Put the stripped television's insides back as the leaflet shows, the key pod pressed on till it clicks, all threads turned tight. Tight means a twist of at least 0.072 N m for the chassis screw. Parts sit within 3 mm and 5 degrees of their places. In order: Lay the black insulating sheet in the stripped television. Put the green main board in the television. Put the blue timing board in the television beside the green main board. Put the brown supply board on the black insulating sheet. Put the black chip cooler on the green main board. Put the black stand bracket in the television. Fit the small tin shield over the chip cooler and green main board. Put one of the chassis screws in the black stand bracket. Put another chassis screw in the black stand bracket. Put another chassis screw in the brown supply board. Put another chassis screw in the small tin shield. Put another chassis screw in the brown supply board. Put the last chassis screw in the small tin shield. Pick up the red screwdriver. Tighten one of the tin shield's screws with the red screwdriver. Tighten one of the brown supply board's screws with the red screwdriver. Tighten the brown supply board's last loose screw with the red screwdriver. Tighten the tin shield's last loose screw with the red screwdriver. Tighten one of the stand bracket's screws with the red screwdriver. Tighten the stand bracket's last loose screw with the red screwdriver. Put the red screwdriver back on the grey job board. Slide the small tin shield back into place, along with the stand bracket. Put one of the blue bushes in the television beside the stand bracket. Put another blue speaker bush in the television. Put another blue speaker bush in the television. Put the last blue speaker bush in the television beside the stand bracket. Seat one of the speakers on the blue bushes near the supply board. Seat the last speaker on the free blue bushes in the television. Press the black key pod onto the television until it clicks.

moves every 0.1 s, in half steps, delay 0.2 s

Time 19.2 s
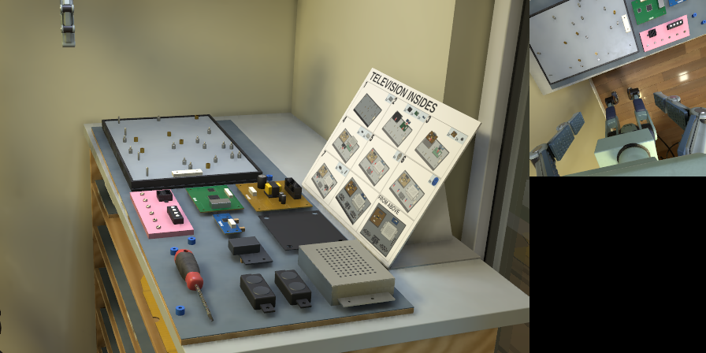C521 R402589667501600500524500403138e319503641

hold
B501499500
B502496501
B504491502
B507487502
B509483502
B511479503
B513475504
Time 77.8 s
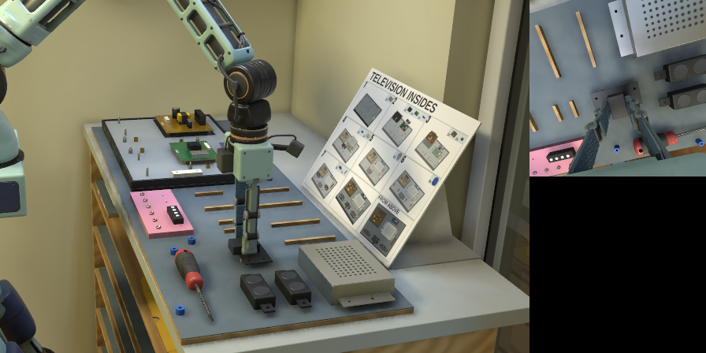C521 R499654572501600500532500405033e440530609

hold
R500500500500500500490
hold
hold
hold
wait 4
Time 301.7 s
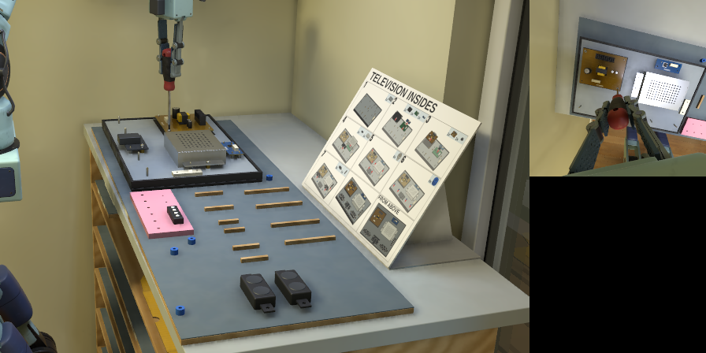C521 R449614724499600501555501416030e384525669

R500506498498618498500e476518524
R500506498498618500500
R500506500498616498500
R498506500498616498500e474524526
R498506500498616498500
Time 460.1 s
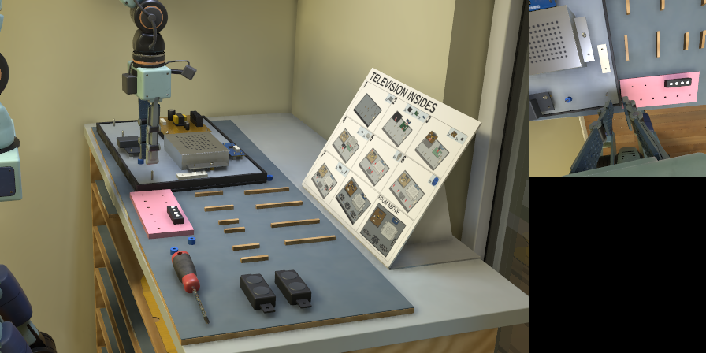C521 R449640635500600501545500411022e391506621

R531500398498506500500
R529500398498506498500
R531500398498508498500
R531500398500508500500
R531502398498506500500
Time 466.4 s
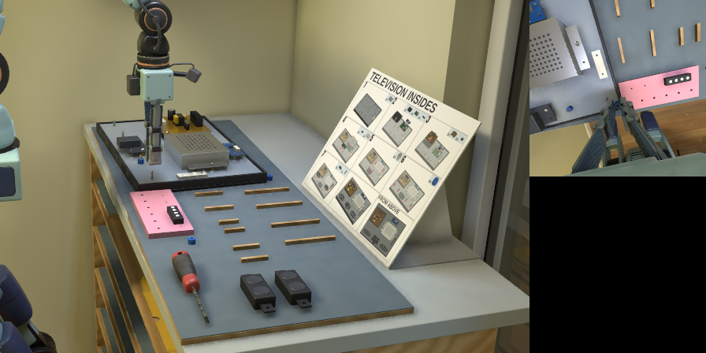C521 R449642645500600500536500407013e393507627

R498512504
R500504498500500500500
hold
hold
hold
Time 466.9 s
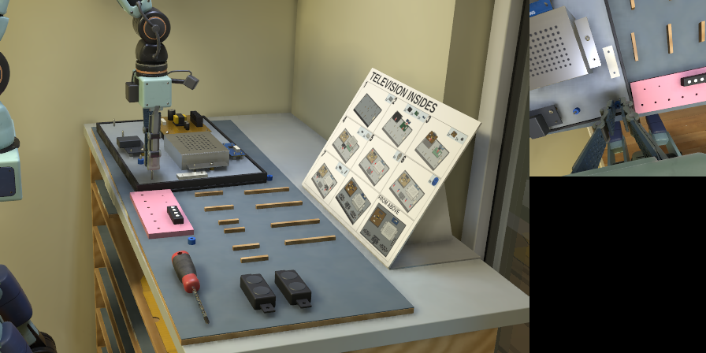C521 R448646648500600500537500407013e396508628

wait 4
R500502500
R500504500
R500508500
R500512500
R500512500
R500512500e503504512
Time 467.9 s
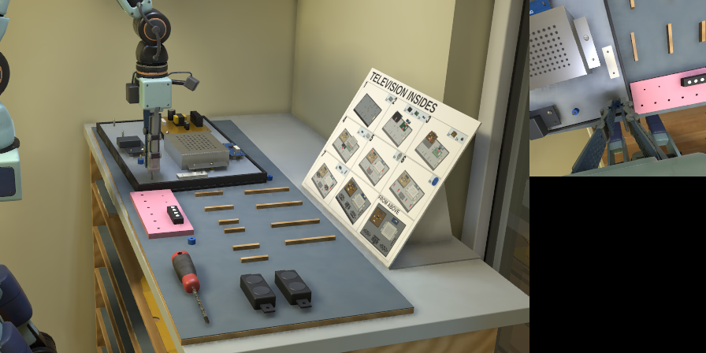C521 R448647648500600500537500407013e397509629

R500510500
R500510500
R500512500
R500512500
R500510500
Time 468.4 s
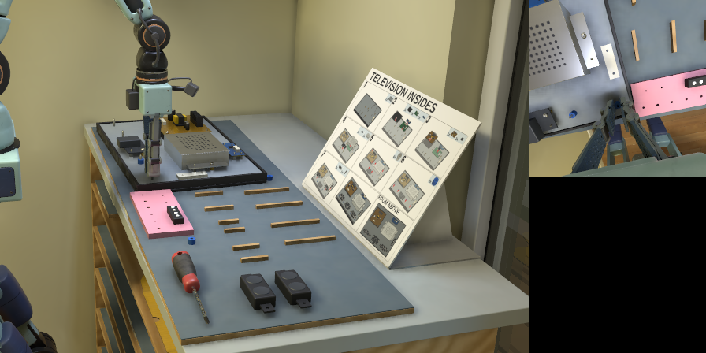C521 R448650648500600500537500407013e399510632

R500506500
hold
hold
R500500500500500500510
R500500500500500500509
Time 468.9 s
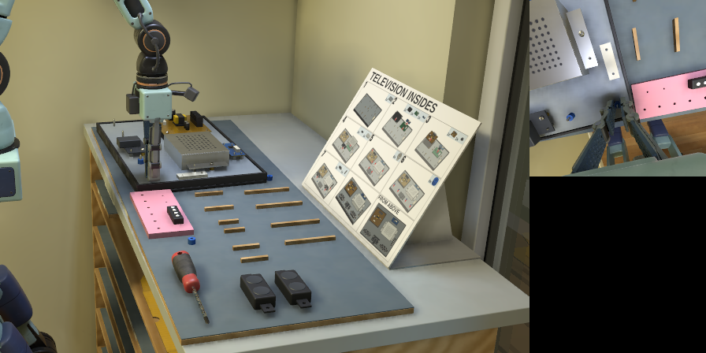C521 R448652648500600500537500407013e400511632

hold
hold
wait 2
R500490500
R500476500
R502460496
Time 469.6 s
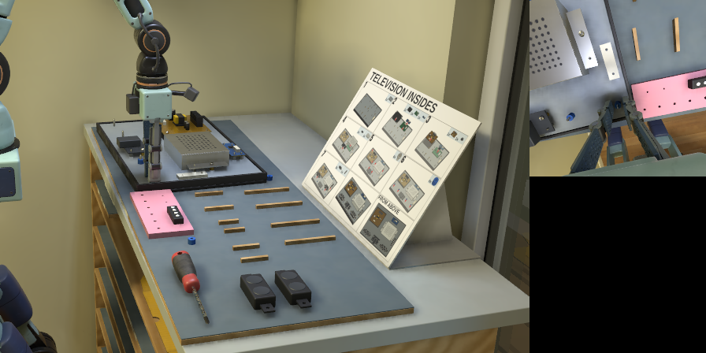C521 R448652648500600500537500407022e399510632

R505452488
R515458461
R527470434500502500500
R534484415
R537494405498502500500
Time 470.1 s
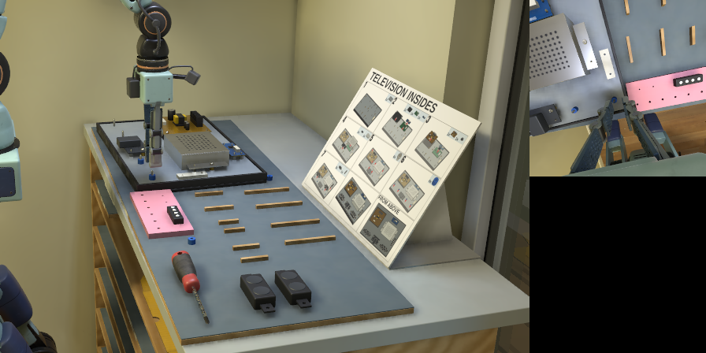C521 R451641642501600500536500407022e393507624

R539498401498502500500
R539500403500502500500
R541502399500504500500
R541500401
R539500401498502498500
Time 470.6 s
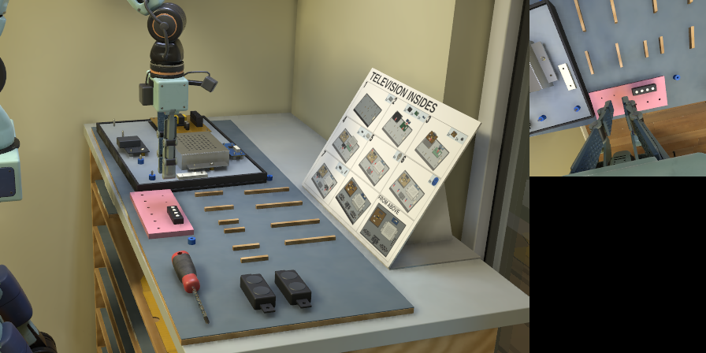C521 R461640616500600501534501406022e400508619

R537504403498502498500
R538514407498502500500
R536526415498504500500
R524538442
R512542467498500498503
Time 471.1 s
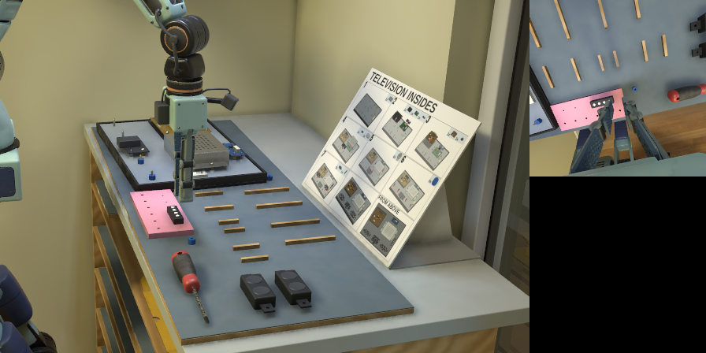C521 R472642589500600500532500405022e413514613

R505530486
R502516496
hold
hold
R500500502
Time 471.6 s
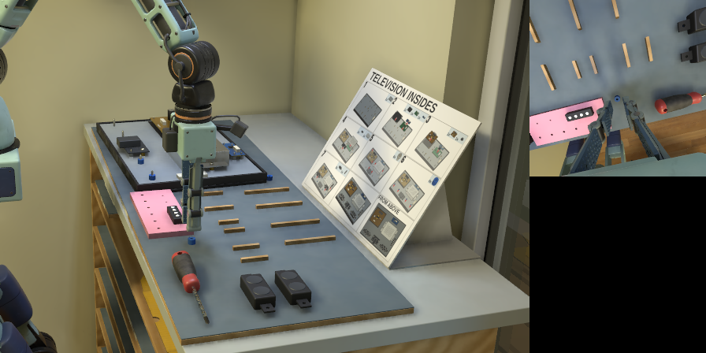C521 R475649582500600500532500405025e419517611

hold
hold
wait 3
R500510500
R500520500
R502528500500502500500
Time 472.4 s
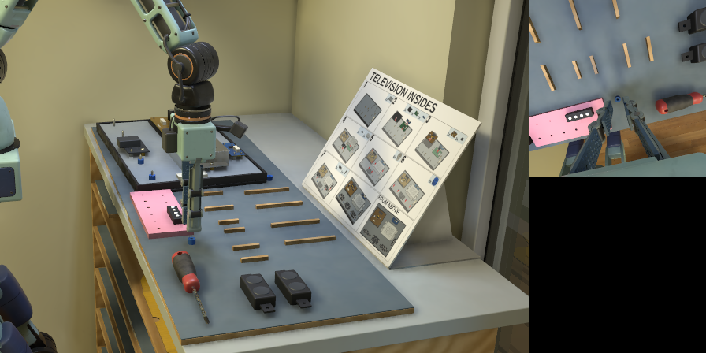C521 R475650582501600499532499405025e420518611

R502528500
R500524500
R500518500e512508503
Re508504503
R500502500
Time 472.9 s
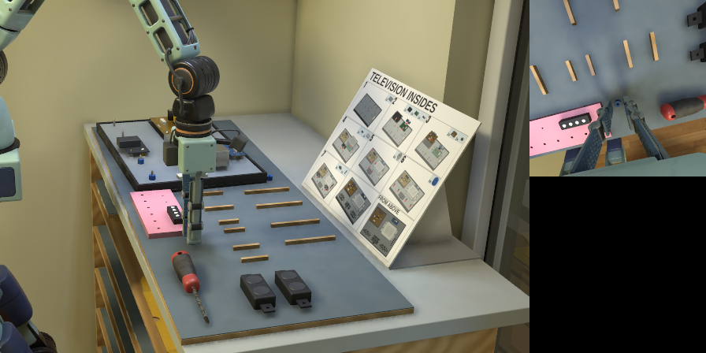C521 R475657582501600500531499405025e424521611

hold
R500500500500500500484
R500500500
hold
hold
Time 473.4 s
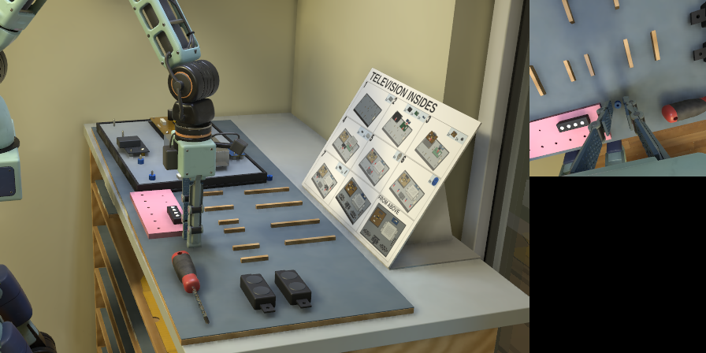C521 R475657582501600500531499405018e425521611

hold
R500500500500500500494
hold
hold
R500490500
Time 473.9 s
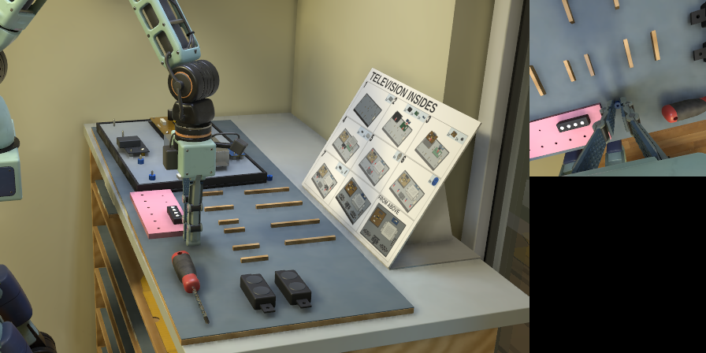C521 R475657582501600500531499405013e425521611

R500478500
R498458504
R497442510500498500500
R486436533500492500500
R476438556500488502500
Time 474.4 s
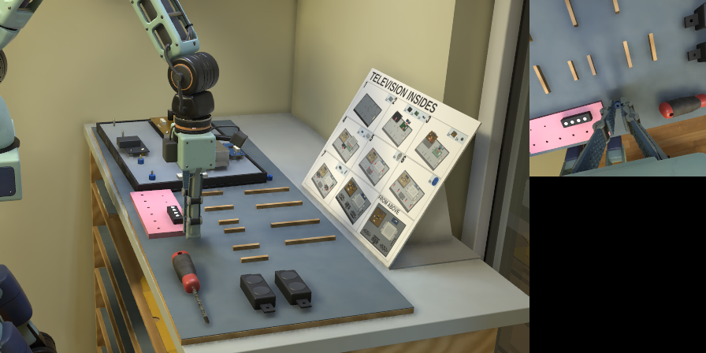C521 R475650583501600500531499405013e418517612

R467458578500486502500
R465480595500484502500
R461494601500482502500
R461498601502482502500
R461500599502482500500
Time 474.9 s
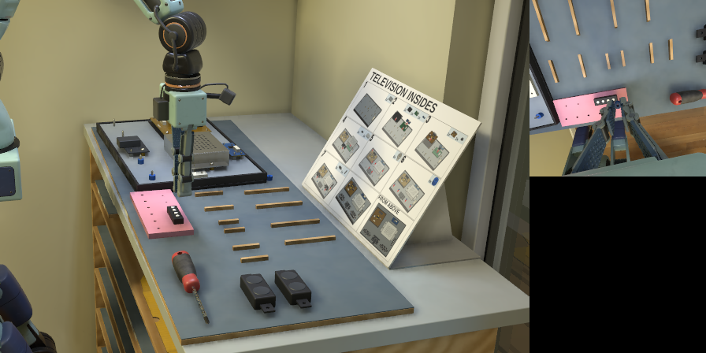C521 R467639602501600499543499410013e402509618

R461500597502482500500
R459500601502482502500
R461500599502484502500
R461500597500484502500
R461500599502482500500
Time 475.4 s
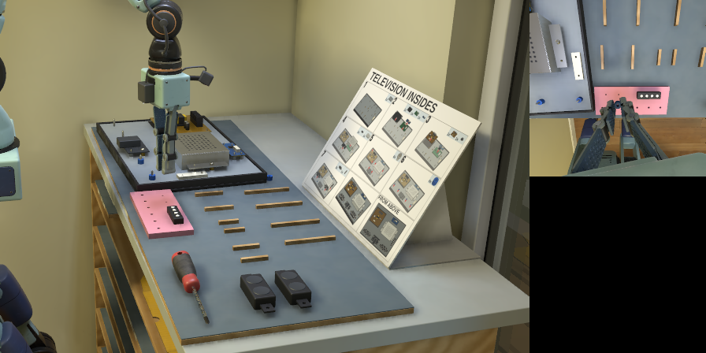C521 R456639630501600500558499418013e394506622

R461500601502482500500
R461500601502482502500
R461500599502482502500
R461500601502482500500
R461500599502484500500
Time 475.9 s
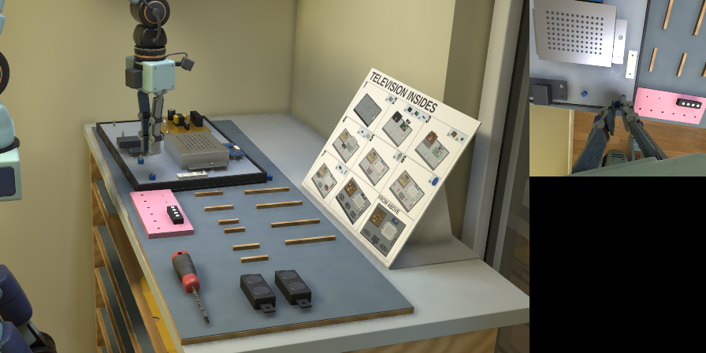C521 R445639658500600500570500429013e391507628

R461500599502484502500
R461500599502482502500e497512542
R461500601500482500500
R461500599500484500500
R463500599502484500500
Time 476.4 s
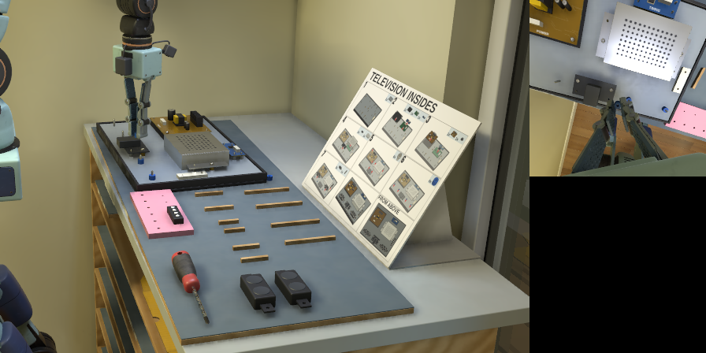C521 R434639685500600500581500442013e391510639

R461500601502482500500
R459502599502482500500
R461502599502482502500
R461500601502482502500
R461504601502484500500
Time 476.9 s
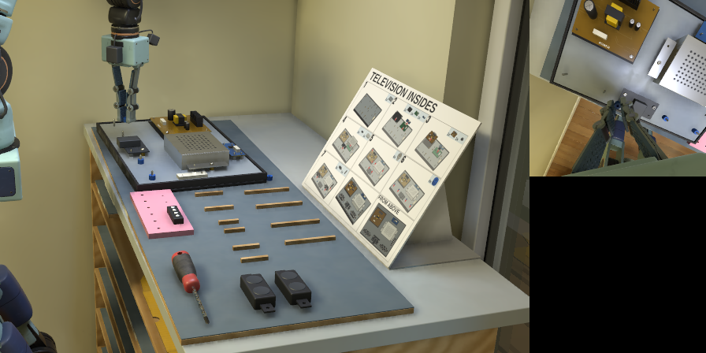C521 R423639713500600500590500456013e391516653

R463510595502486500500
R469520576502490500500
R476526558502494500500
R488524531
R497518512
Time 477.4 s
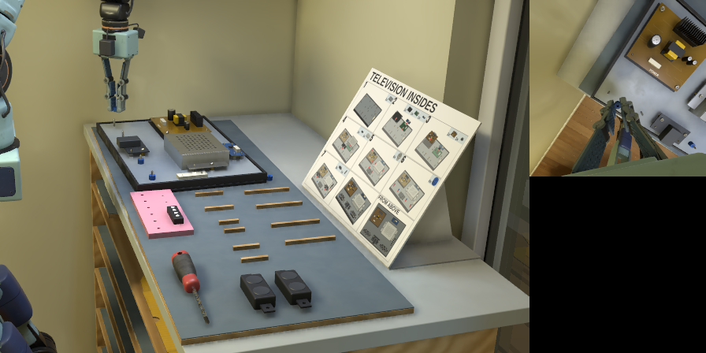C521 R413642737500600499595500467013e391526668

R502510502
R500506500
R500502500
hold
hold
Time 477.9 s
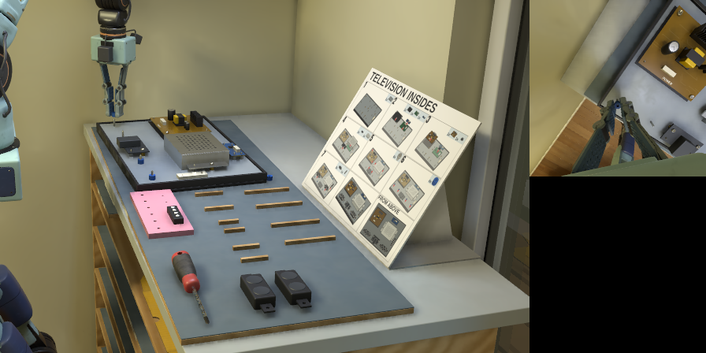C521 R412646740500600500595500468013e392528669

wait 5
R498502500500498500500
R498506500
R498510500
R500510500
R500510498
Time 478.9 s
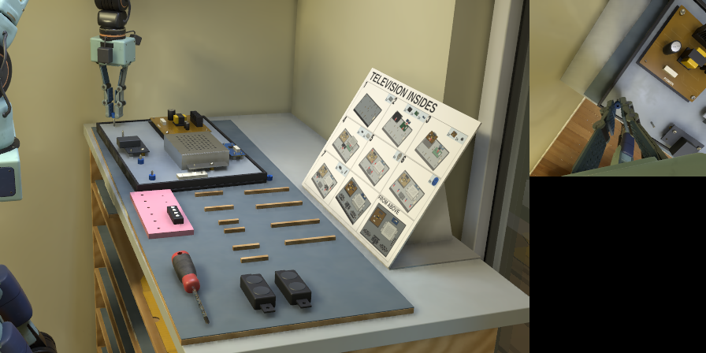C521 R412647740500600500595500469013e392528670

R500512498
R500512500
R500512500
R500512500
R500512500502500500500
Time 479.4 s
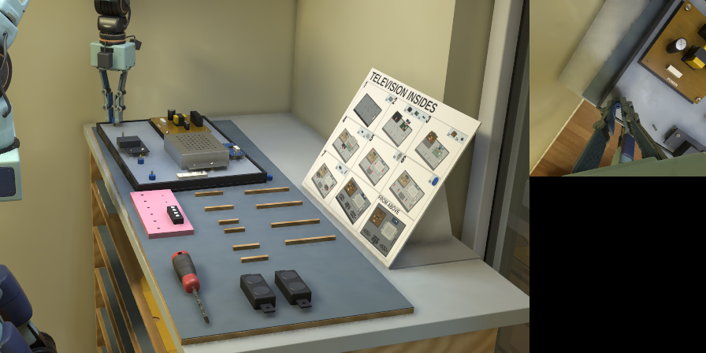C521 R412650740500600500595500469013e392529671

R500510500
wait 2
R500500500
hold
R500500500500500500510
R500500500500500500509
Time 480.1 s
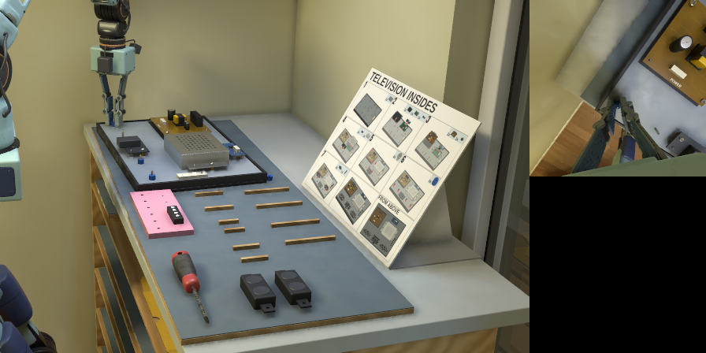C521 R412652740500600501595501469013e392530671

hold
hold
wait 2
R500490500
R502478500
R504460500
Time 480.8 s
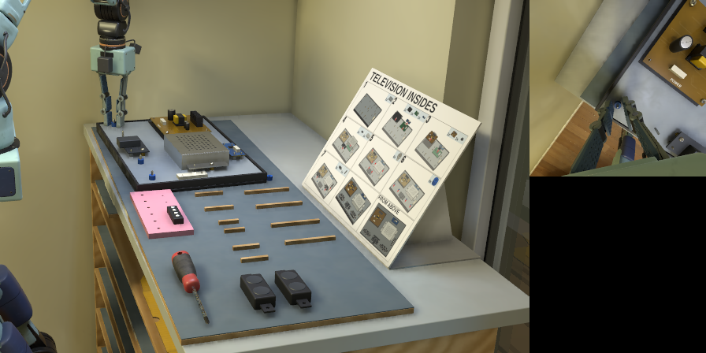C521 R412652740500600501595501469022e392529671

R508448493500502500500
R529450478500508500500
R553458460498512500500
R573476449498518500500
R582490442500522500500
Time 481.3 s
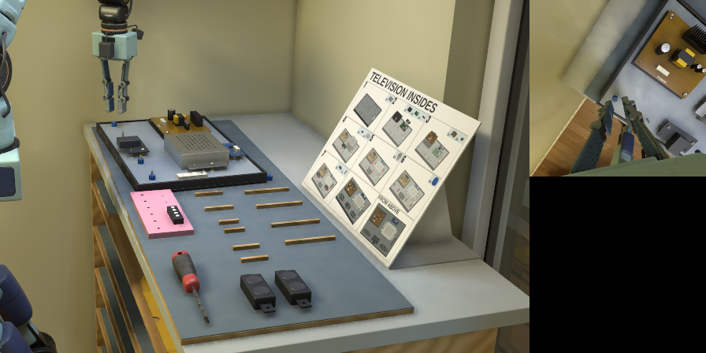C521 R417640737500600501594500465022e393524664

R584498440500524500500
R588498438498524500500
R584500440498522500500
R588500438500524500500
R588500438500524500500
